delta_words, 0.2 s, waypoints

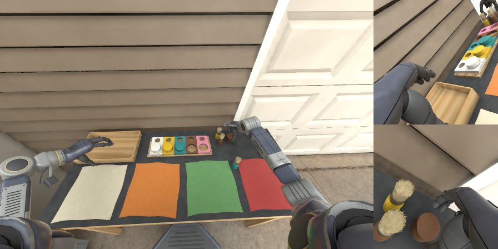R 289 620 513, 0 100 0, 10 0 99, 70, tips 15 4 124, 24 89 126, 6 89 126, -10 41 66, -21 39 59. L -401 520 312, 26 91 33, -56 42 -72, 96, tips 15 12 123, 21 -106 124, 4 -106 125, -13 -107 122, -28 -104 102. Base. Camera 673, 0 72 70, 100 0 0

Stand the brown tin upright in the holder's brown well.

R left 1 down 17 tipaway 0 close 1t500500500i500501500m500500500r500500500l499500500 L right 0 B500500500
